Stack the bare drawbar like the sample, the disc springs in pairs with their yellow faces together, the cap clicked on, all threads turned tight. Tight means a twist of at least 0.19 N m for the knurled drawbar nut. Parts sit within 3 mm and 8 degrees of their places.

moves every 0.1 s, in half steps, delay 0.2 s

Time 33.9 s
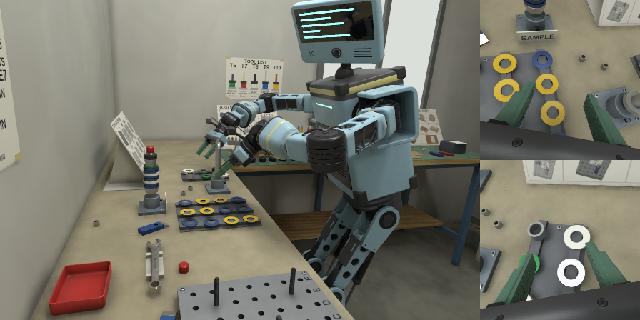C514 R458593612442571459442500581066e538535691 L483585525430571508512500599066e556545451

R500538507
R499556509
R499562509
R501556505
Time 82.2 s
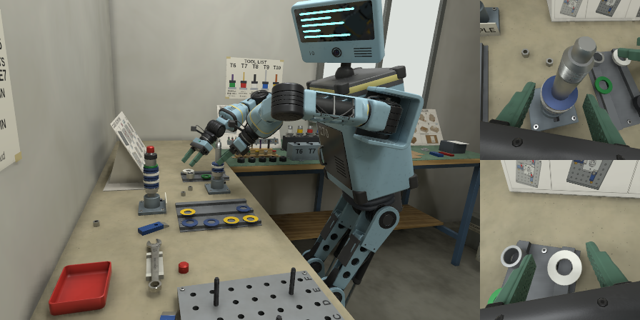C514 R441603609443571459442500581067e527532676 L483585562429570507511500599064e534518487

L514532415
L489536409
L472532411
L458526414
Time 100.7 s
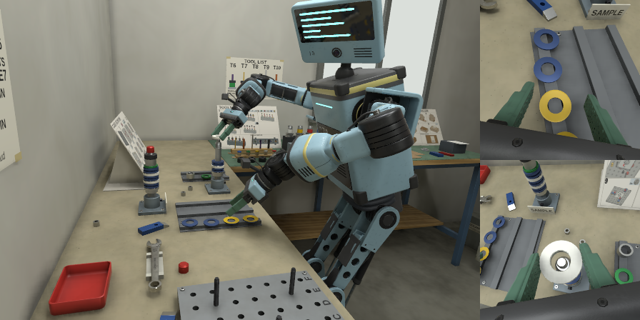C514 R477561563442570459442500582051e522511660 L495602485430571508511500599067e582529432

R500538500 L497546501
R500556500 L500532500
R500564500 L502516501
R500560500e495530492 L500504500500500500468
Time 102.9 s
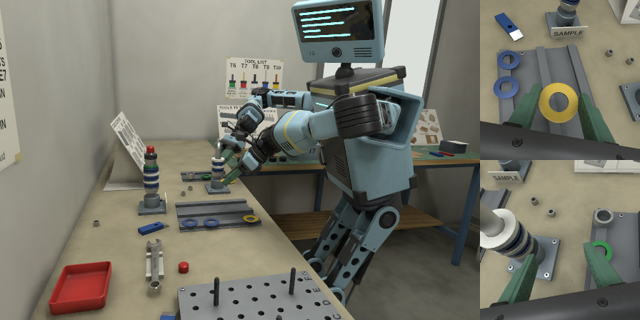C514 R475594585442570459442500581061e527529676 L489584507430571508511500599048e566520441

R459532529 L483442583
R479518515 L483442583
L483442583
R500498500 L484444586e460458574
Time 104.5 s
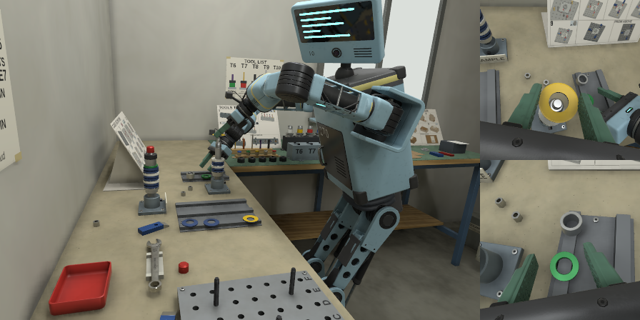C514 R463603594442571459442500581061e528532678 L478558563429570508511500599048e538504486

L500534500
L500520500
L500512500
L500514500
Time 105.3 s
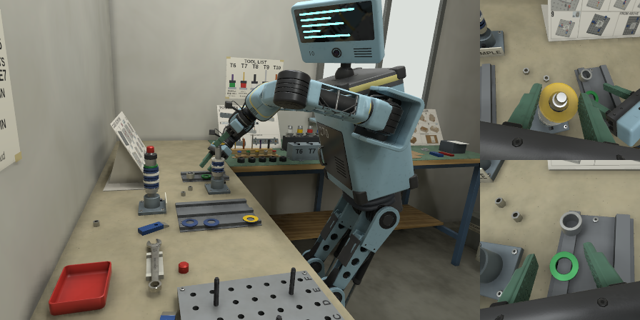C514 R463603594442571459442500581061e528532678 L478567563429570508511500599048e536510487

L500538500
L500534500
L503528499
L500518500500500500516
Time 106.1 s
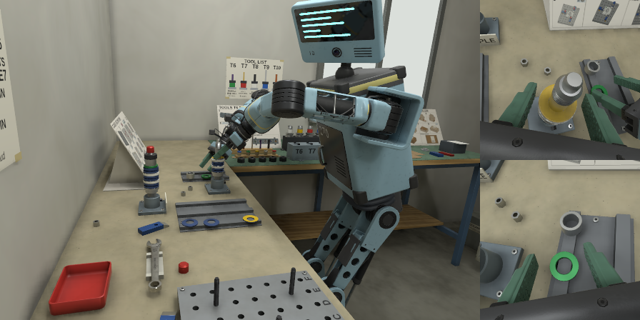C514 R463603594442571459442500581061e528532678 L478580563429570508511500599064e534516488

hold
L524496496
L548494489
L562500470
L564512443
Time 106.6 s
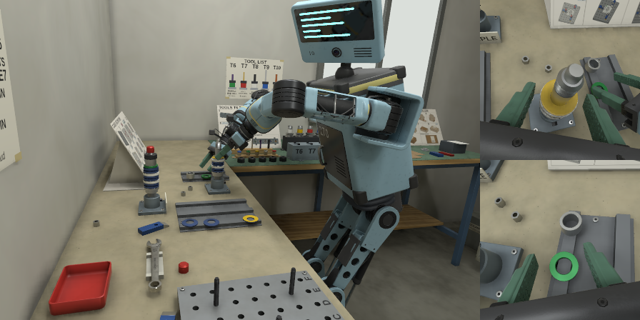C514 R463603594442571459442500581061e528532677 L480579563429570508511500599064e535516487

L546526420
L522538406499500497503
L505542398e542514415
L499538397e549512418
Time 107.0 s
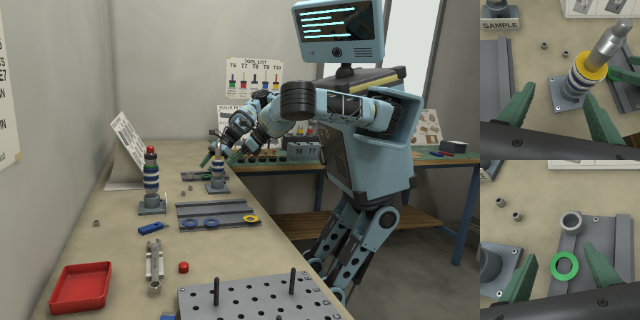C514 R463603594442571459442500581061e528532678 L492582551429570508511500599064e539516475

L492534397e555514421
L483530396
L478532396
L474526396
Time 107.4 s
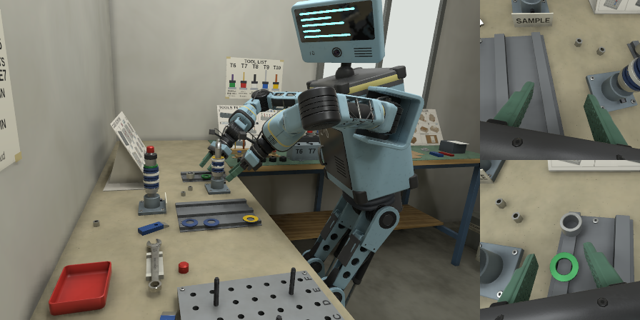C514 R463603594442570459442500581061e528532678 L492591526430571508511500599067e550519457

L473524397
L470524398
L468524397e549520462
L469522400
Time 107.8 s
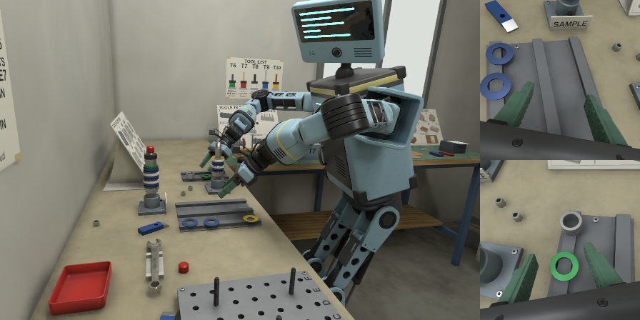C514 R463603594442571459442500581061e528532678 L486597503430571508511500599067e562522444

L477520414
L481510435e525514485
L491510464
L496504488
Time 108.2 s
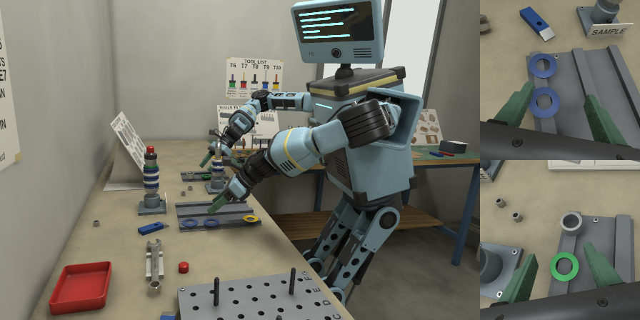C514 R463603594442571459442500581061e528532678 L480601483430571508511500599067e571525437

hold
hold
hold
hold
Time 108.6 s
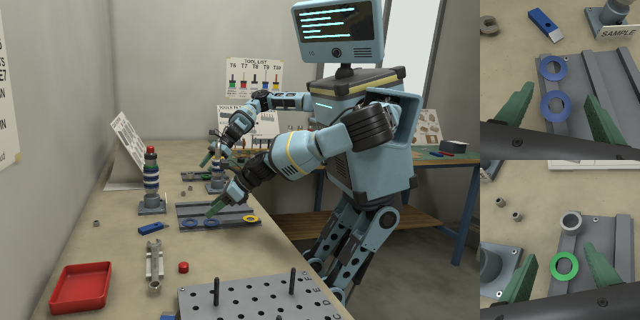C514 R463603594442571459442500581061e528532678 L479602480430571508511500599067e573527436

L501526503
L498548503
L499548502
L500530500
L503516499
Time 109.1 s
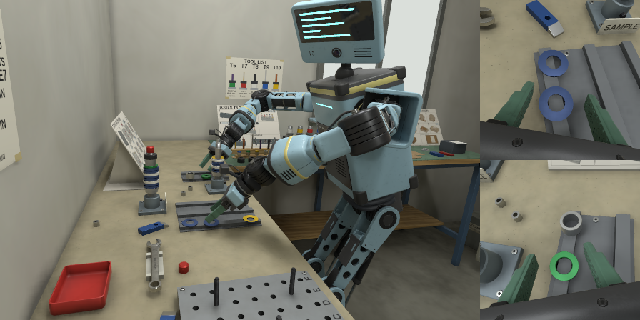C514 R463603594442571459442500581061e528532678 L479606481430571508511500599067e571530437

hold
hold
L499500502500500500468
hold
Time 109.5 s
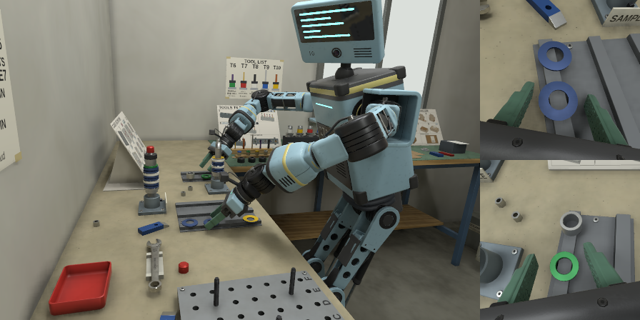C514 R463603594442571459442500581061e528532678 L479611481430571508511500599067e571533438

hold
hold
hold
hold
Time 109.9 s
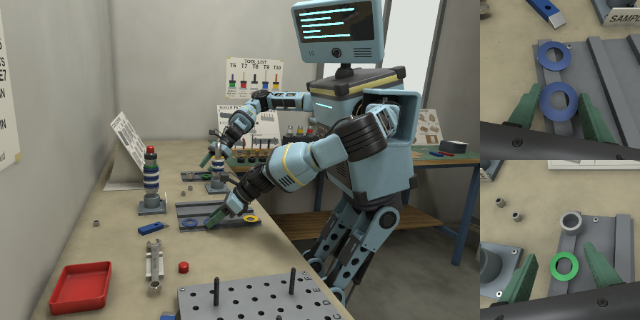C514 R463603594442571459442500581061e528532678 L479612481430571508511500599048e571533438

L498476499
L498450499
L500424507
L502410520
L499408544
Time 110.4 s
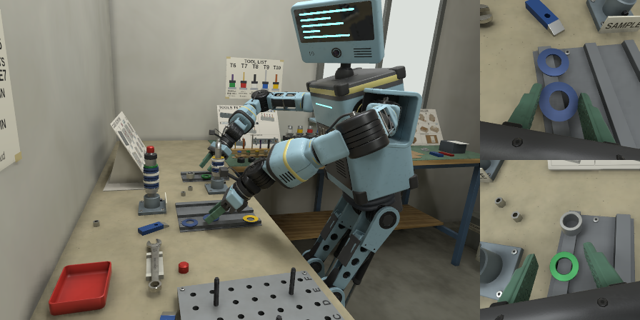C514 R463603594442571459442500581061e528532678 L479606481430571508511500599048e572530437

L499420567
L501434584
L502444594
L502448597
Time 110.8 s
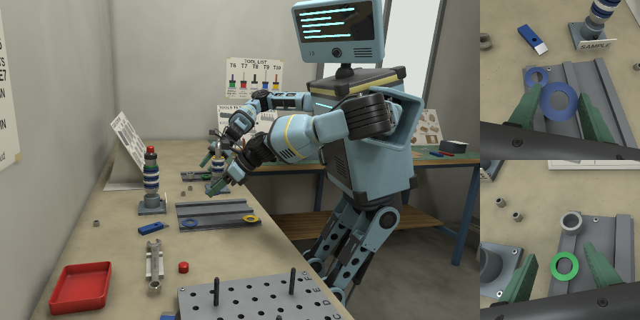C514 R463603594442571459442500581061e528532678 L479589488430571508511500599048e571520438

L504450598e451464547
L502448597e449464554
L502448597e450462561
L503452595
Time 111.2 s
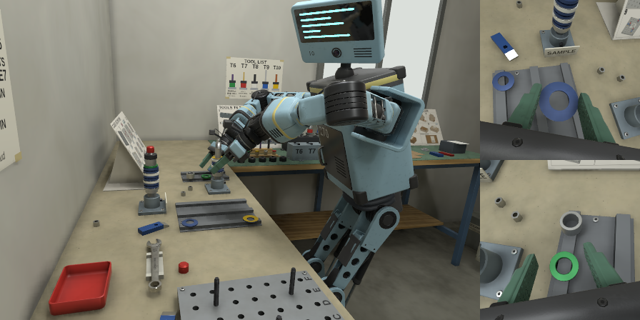C514 R463603594442571459442500581061e528532678 L480577508430571508511500599048e561513447

L502444597
L501452599
L500456600
L497466603502500501500
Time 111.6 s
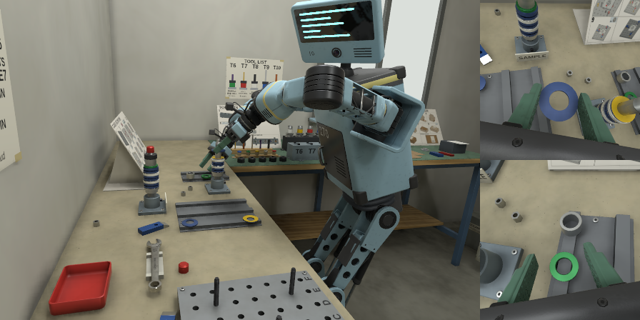C514 R463603594442571459442500581061e528532678 L481564532430571508511500599048e550505460

L493480601e463486590
L489500584e469496579
L488510563e477504561
L494510534
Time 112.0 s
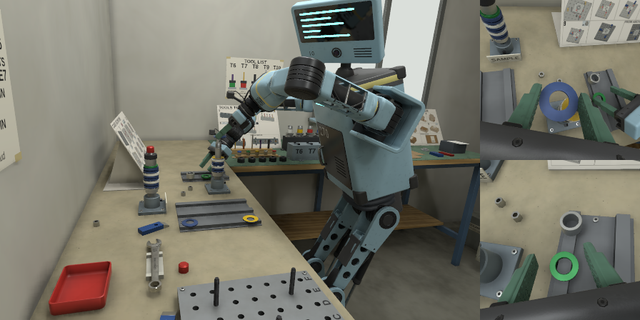C514 R463603594442571459442500581061e528532678 L480557554430571508511500599048e542501479

hold
hold
hold
L498520499
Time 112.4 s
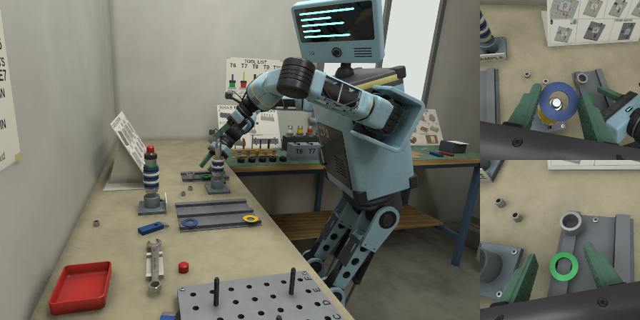C514 R463603594442571459442500581061e528532678 L478558563430571508511500599048e538501487

L498538499
L501536498
L501520498
L500514500
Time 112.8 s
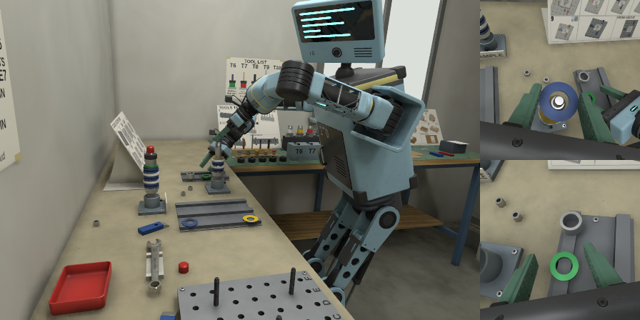C514 R463603594442571459442500581061e528532678 L478563563430571508511500599048e538504487

L500514500
L500520500
L500524500
L500528500
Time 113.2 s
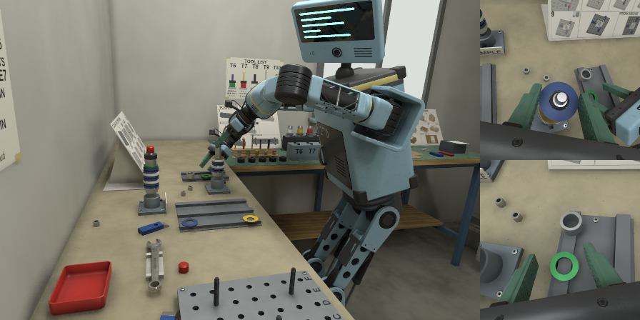C514 R463603594442571459442500581061e528532678 L478567563430571508511500599048e537506487

L500530500
L501534498
L501532498
L501524498
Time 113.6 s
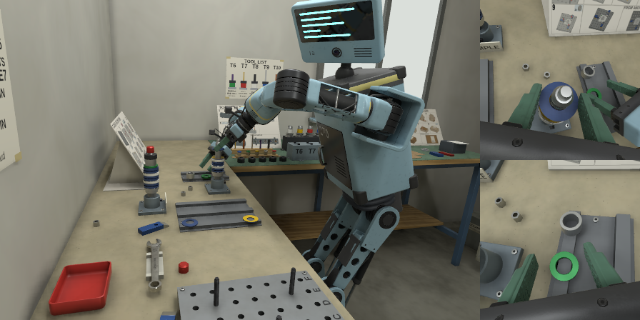C514 R463603594442571459442500581061e528532678 L478573563430571508511500599048e536510488

L501516498498500499516
L501508498
L500502500
hold
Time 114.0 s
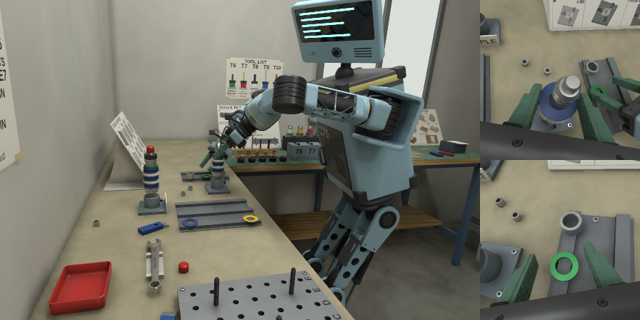C514 R463603594442571459442500581061e528532678 L478578563430571508511500599048e535513488

hold
L500500500
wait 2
L521498496
L542496488
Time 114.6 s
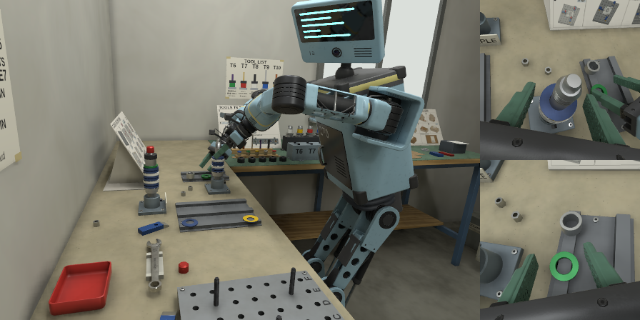C514 R463603594442571459442500581061e528532678 L478578563430571508511500599064e535513489

L559502468e513488463
L566512449e518492450
L561526434e521506438
L549534422500500500503e527514428
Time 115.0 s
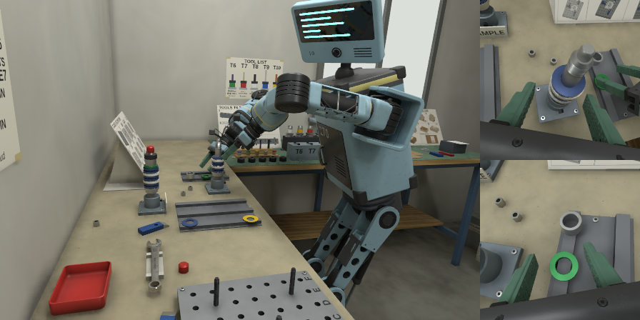C514 R463603594442571459442500581061e528532678 L488579558430571508511500599064e536512484

L542540415e533520422
L537534415e540518421
L534536413e547520421
L530532411e555520424
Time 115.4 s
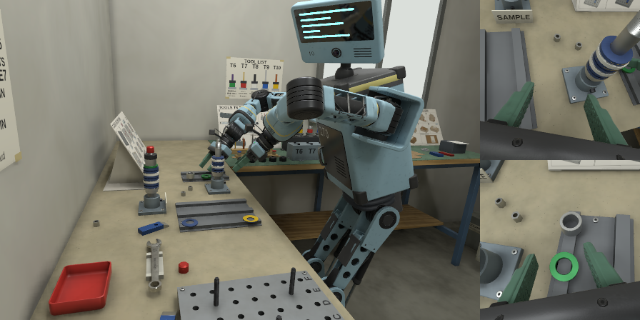C514 R463603594442571459442500581061e528532678 L499586541429570508511500599067e542514469

L525530408e566522418
L521530407e580538413
L517528405e594546414
L514526403e602544424
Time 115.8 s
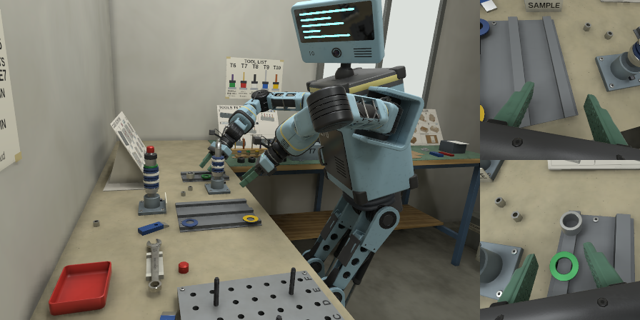C514 R463603594442571459442500581061e528532678 L504592523430571508511500599067e555519451

L515528404e606542436
L513524408e604528448
L513522419
L509518438
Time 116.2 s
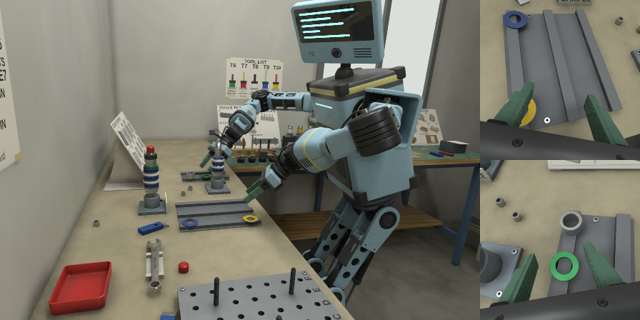C514 R463603594442571459442500581061e528532678 L508598502430571508511500599067e577528434

L503510467
L502504489
hold
hold
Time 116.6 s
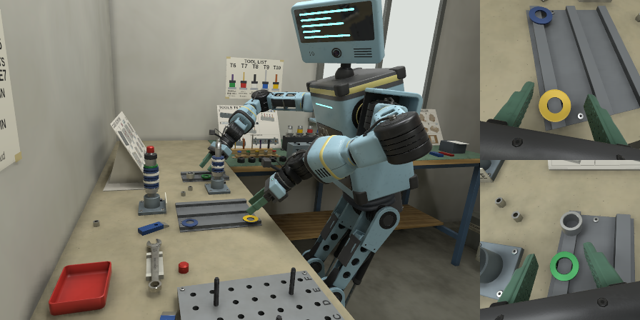C514 R463603594442571459442500581061e528532678 L510602489430571508511500599067e591531429

L497526501
L497548501
L499546502
L500532500
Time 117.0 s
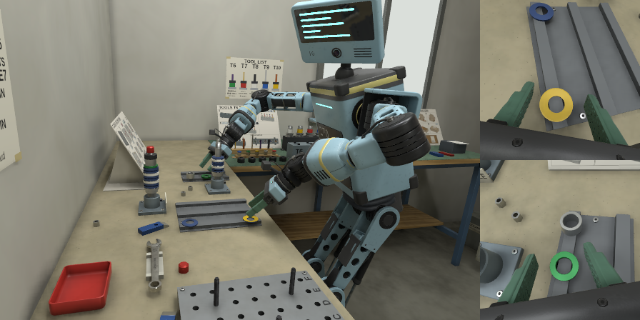C514 R463603594442571459442500581061e528532678 L510606489430571508511500599067e590531429

L502516501
hold
L500500500
L500500500500500500468
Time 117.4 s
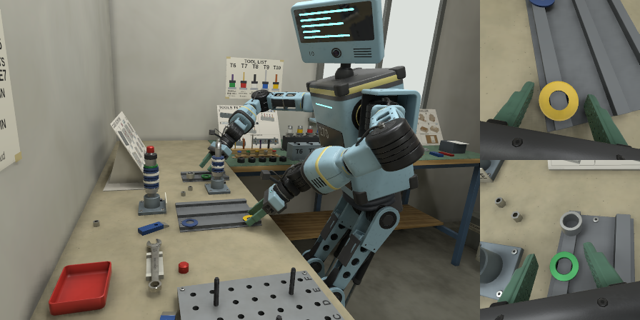C514 R463603594442571459442500581061e528532678 L510612489430571508511500599067e588535430

hold
hold
hold
hold
hold
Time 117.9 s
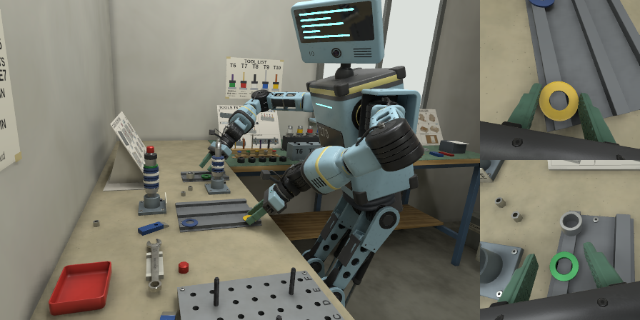C514 R463603594442571459442500581061e528532678 L510611489429570508511500599048e587535430

L499478502
L496454507
L489434522
L483424541
L473426561
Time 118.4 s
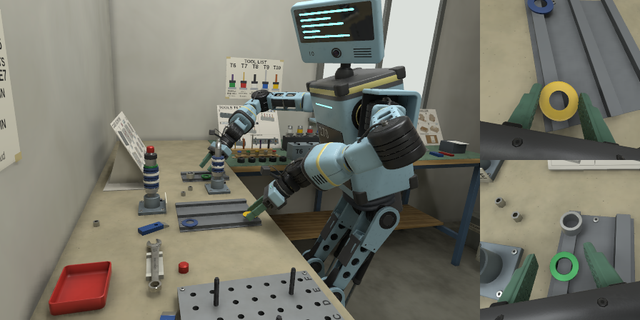C514 R463603594442571459442500581061e528532678 L510608489429570508511500599048e588533430

L468434572
L465438577
L464440579
L466442580
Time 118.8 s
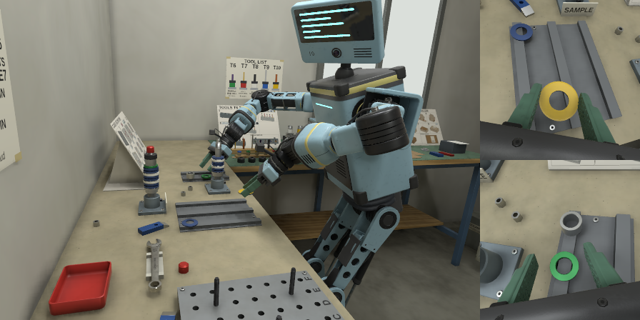C514 R463603594442571459442500581061e528532678 L505591502430571508511500599048e578527434

L466440580e428458557
L466442580e434456563
L466442580e440458564
L467440578e447458569
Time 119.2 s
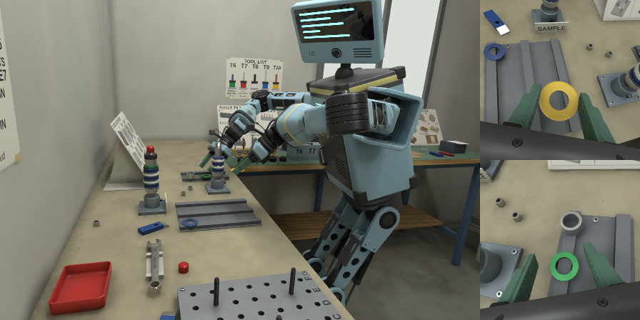C514 R463603594442571459442500581061e528532678 L498580517430571508511500599048e561519445

L467444578
L463440581
L465450582
L465462586
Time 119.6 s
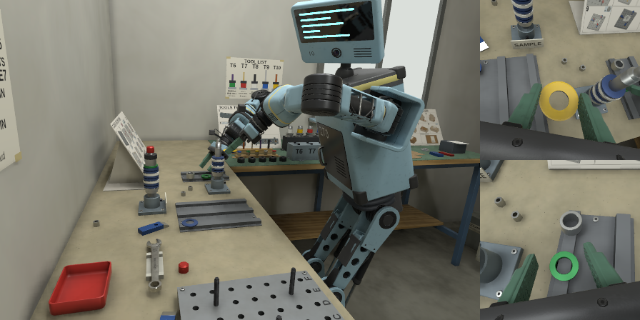C514 R463603594442571459442500581061e528532678 L490565536430571507511500599048e549510460

L464478588
L466496575
L476508556
L488510528
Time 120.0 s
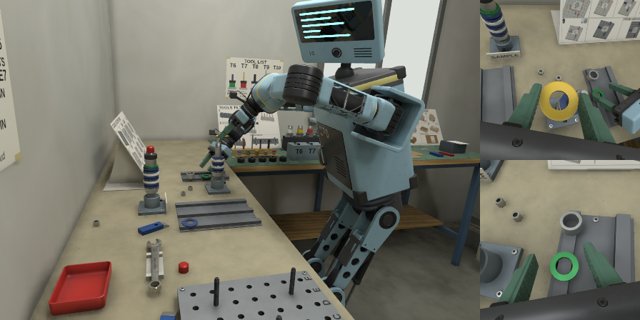C514 R463603594442571459442500581061e528532678 L483557553430571508511500599048e540506478

L498504508
hold
hold
L500520500
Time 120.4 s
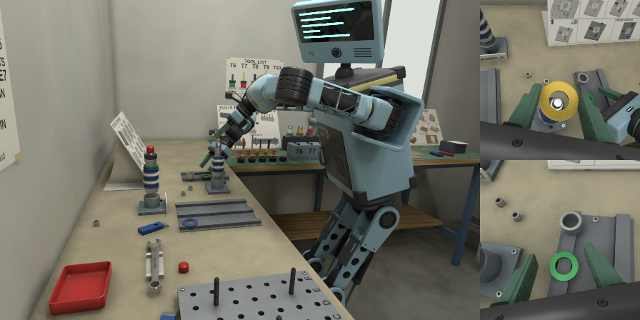C514 R463603594442571459442500581061e528532678 L478558563430571508511500599048e537507485

L499538502
L500536500e495512504
L500520500
L502512501
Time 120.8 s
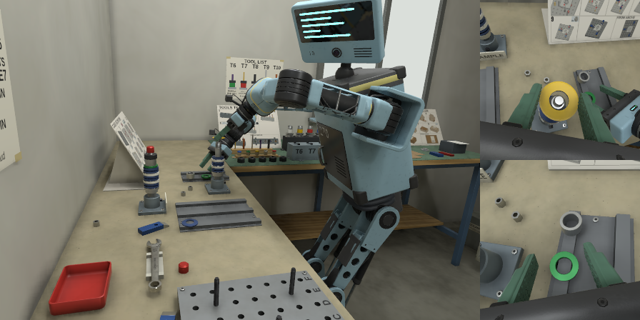C514 R463603594442571459442500581061e528532678 L478562563430571508511500599048e536509486

L502514501
L500520500
L500524500
L500528500
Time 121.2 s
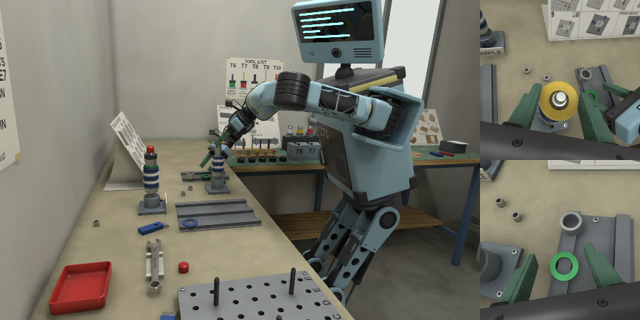C514 R463603594442571459442500581061e528532678 L479566563430571508511500599048e536511486

L500530500
L500530500
L501530498
L501524498
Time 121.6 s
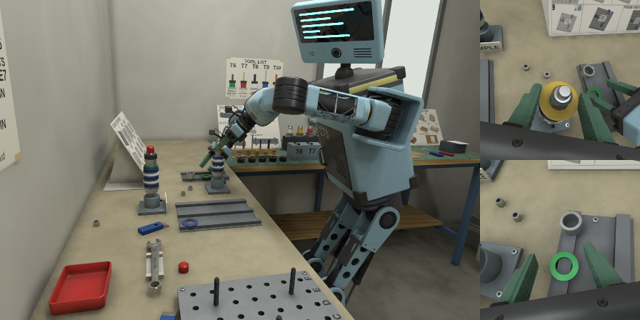C514 R463603594442571459442500581061e528532678 L478572563430571508511500599048e535514486

L500516500500500500516
L502508501
hold
hold
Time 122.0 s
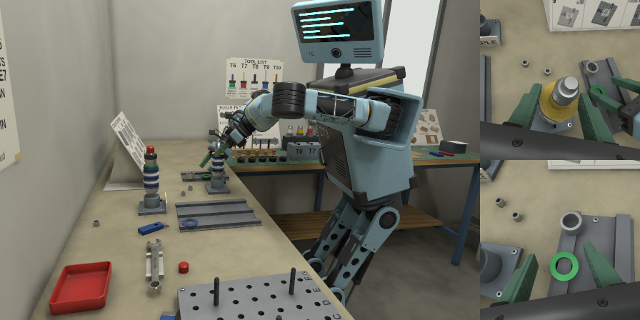C514 R463603594442571459442500581061e528532678 L478577563430571508511500599049e534517487

hold
hold
L521498496
L546496490
L562496474
